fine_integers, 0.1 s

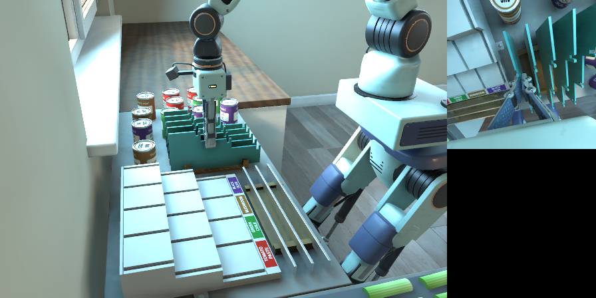R 477 -24 871, -1 0 -100, -1 -100 0, 3. Base. Camera 635 792 1299, -20 -85 -48, -97 23 0
47651,-2389,87075,-31372,154,80,307,0,0,0

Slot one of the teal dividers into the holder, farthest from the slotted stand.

47651,-2388,87775,-31366,147,75,0,3,-14,0
